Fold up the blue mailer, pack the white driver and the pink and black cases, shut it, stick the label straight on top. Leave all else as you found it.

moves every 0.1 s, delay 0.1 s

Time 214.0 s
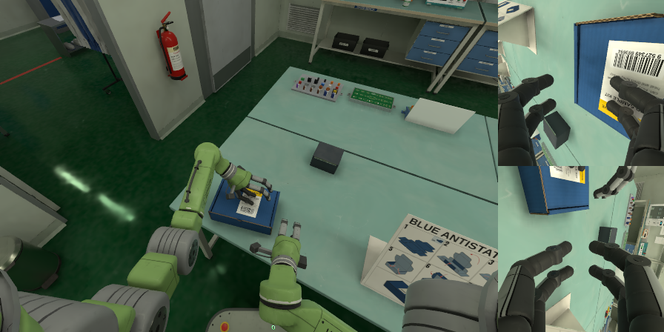C551 R530658312524559577518419556021t519481647i518518646m482518647r482482646e580631224 L511677354569570480433572520068t518542646i518457647m482458647r482542646e456627291 E500552

L498510499
L499503498t500506501r500506501
L499489498t500508501r500508501
L498479496t500509501r500509501
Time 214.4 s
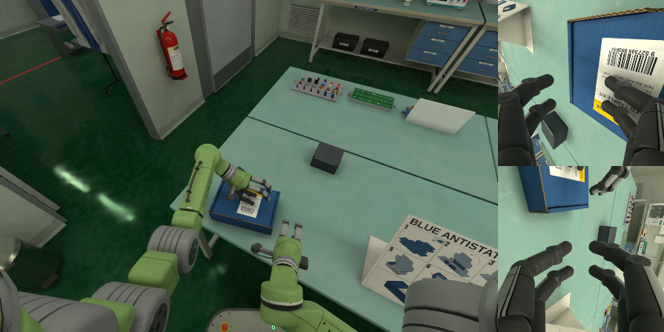C551 R531658312525559577518419556021t519481647i518518646m482518647r482482646e580631224 L511678355569570480433572520065t518539646i518457647m482458647r482538646e457627292 E500552

R500499500 L496481488t500504500r500504500
L496494481t500499500r500500499
L499507485r500498500
L501515494
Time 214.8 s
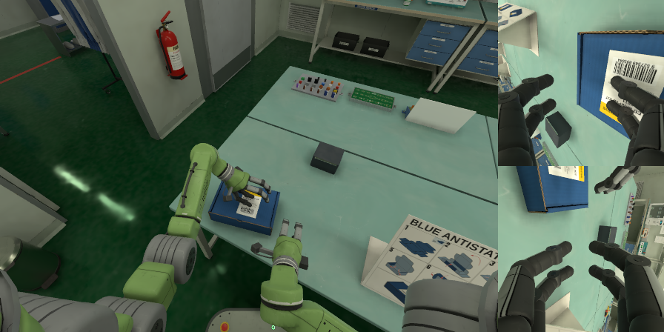C551 R530658312525559577518419556021t519481647i518518646m482518647r482482646e580631224 L509673349569570480433571520071t518544647i518457647m482458647r482544646e455628286 E500552

L500518499
L499515501
L499509500r500501500
L499503498r500505500
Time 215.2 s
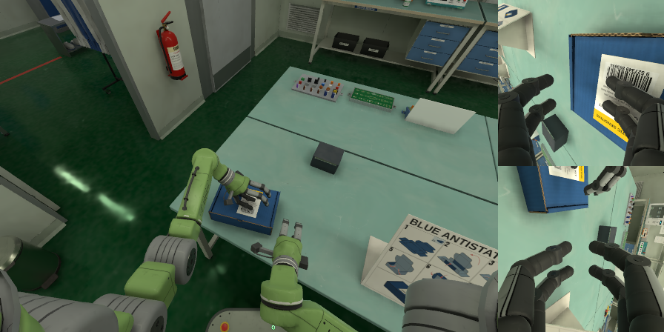C551 R531658312525559577518419556021t519481647i518518646m482518647r482482646e580631224 L509678350569570480433572520064t519538646i518457647m482458647r482538646e455630286 E500552

L499489498t500507501r500507501
L497479496t500508501r500508501
L496481489t500503500r500504500
L497494483t500499500r500500499
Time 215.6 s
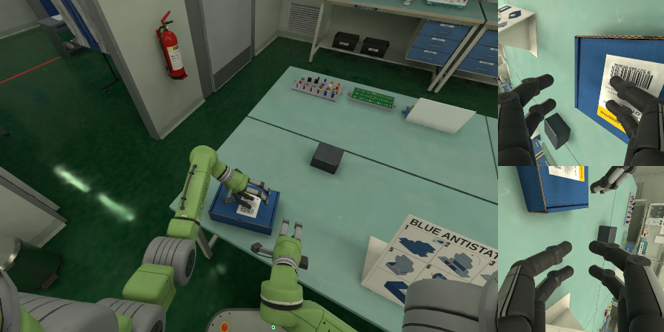C551 R530658312525559577518419556021t519481647i518518646m482518647r482482646e580631223 L508673348569570480433571520071t518545647i518457647m482458647r482544647e455629285 E500552

L500507486r500499500
L501515494r500499500
L500518499r500499500
L499515501
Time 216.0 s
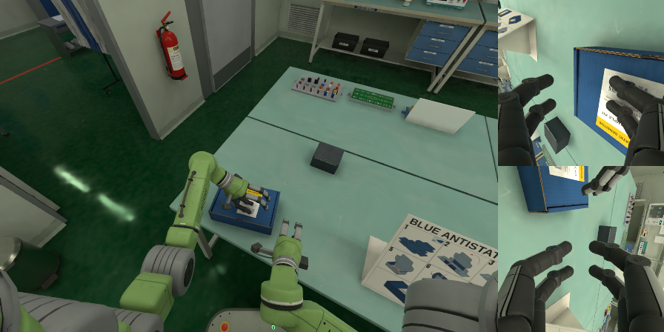C551 R531658312525559577518419556021t519481647i518518646m482518647r482482646e580631224 L508676345569570480433572520070t518543647i518457647m482458647r482544647e455631281 E500552

L499509500
Lt500505500r500504501
Lt500508500r500507501
L501505497t500509500r500508501
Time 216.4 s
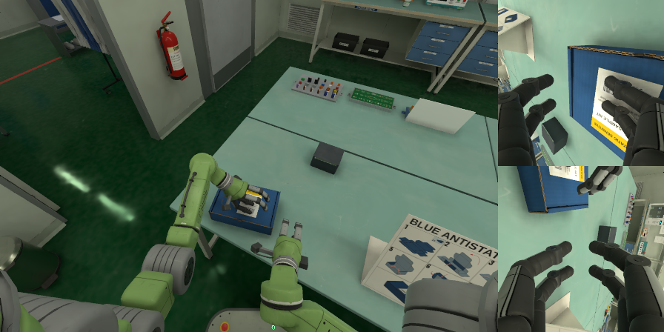C551 R531658312525559577518419556021t519481647i518518646m482518647r482482646e580631224 L508678346569570480433571520064t519537646i518457647m482458647r482537646e455631282 E500552

Lt500510500r500509501
Lt500511501r500510501
Lt500512501r500511501
Lt499512501r500512501
R500501501 L500506498t499513501r500512501
Lt499513500r500513501
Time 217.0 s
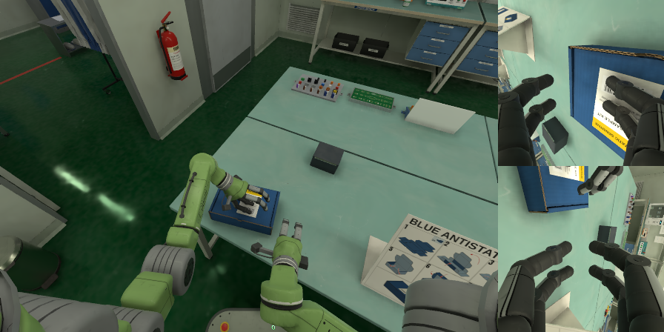C551 R530658313525559577518419556021t519481647i518518646m482518647r482482646e580631225 L508678346569570481433571520066t518539646i518457647m482458647r482539646e455632282 E500552

Lt500514500r500513501
Lt500514500r500514501
Lt500514500
Lt500515500r500515500
L498501498
L497492499t500515500r500515500
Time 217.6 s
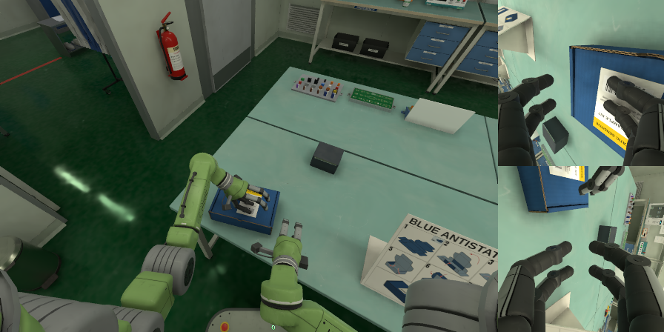C551 R531658313525559577518419556021t519481647i518518646m482518647r482482646e580631225 L508678346569570481433571520067t518541646i518457647m482458647r482540647e454632282 E500552

L489481500t500513500r500513499
L479471500t500507500
L469469500t500493500r500495500
L462474499t500489500r500490500
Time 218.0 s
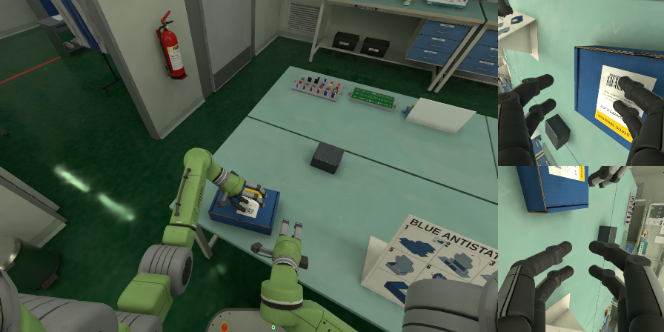C551 R531658312525559577518419556021t519481647i518518646m482518647r482482646e580631223 L502669345569570480433572520082t518555647i518457647m482458647r482555646e452628280 E500552

L459478500t500490500r500490500
L459480501r500493500
L462482501
L467484501t500499500
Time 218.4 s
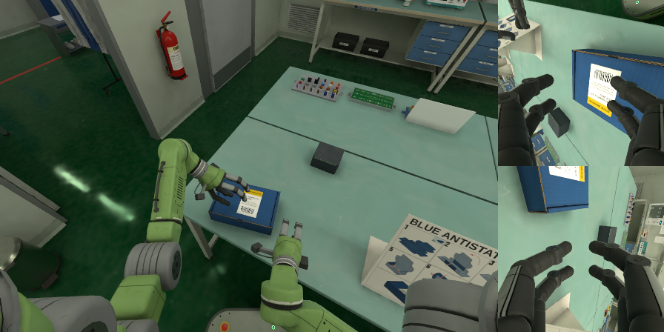C551 R531658312525559577518419556021t519481647i518518646m482518647r482482646e580631224 L488661346569570480433572520071t518544647i518457647m482458647r482545647e448625282 E500552

L474487500
L479490500
Re500501500 L487494499e496488502
hold
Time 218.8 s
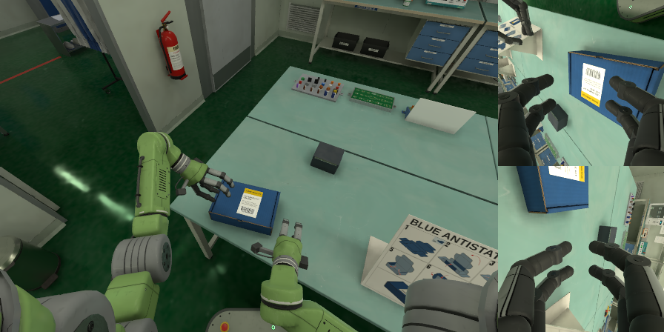C551 R531658312525559577518419556021t519481647i518518646m482518647r482482646e580631224 L475655347569570480433572520070t518543647i518457647m482458647r482543647e444618283 E500552

hold
hold
hold
L500499499
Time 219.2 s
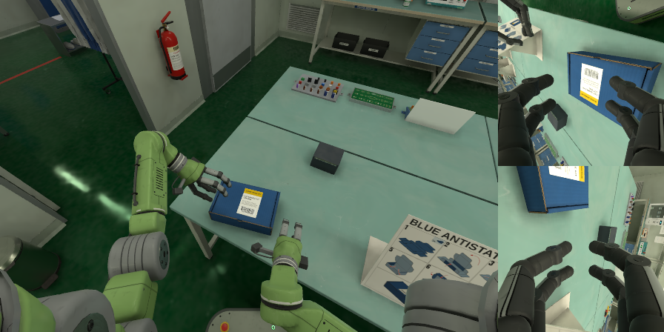C551 R531659312525559577518419556021t519481647i518518646m482518647r482482646e580632224 L475655347569570480433572520070t518543647i518457647m482458647r482543647e444618284 E500552

hold
hold
hold
hold
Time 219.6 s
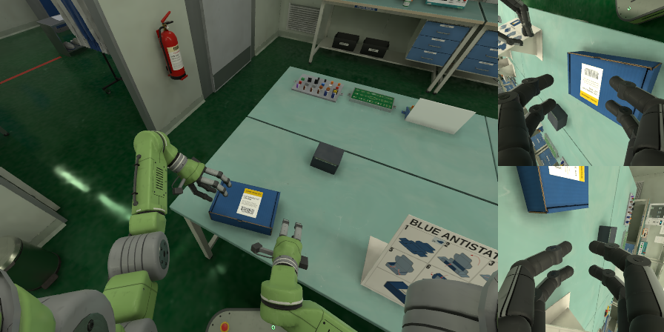C551 R531659312525559577518419556021t519481647i518518646m482518647r482482646e580632224 L475655347569570480433572520070t518543647i518457647m482458647r482543647e444617283 E500552

hold
hold
hold
hold
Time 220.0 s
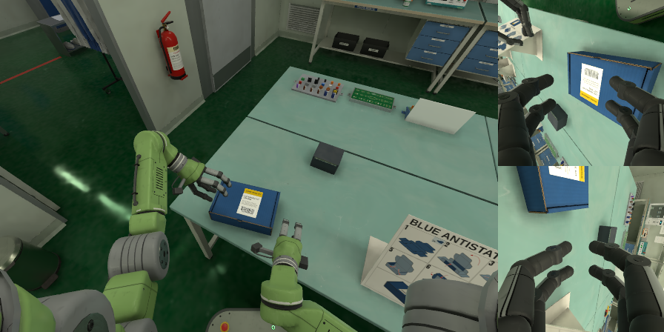C551 R531659312525559577518419556021t519481647i518518646m482518647r482482646e580632224 L475655347569570480433572520070t518543647i518457647m482458647r482543647e444617284 E500552

done
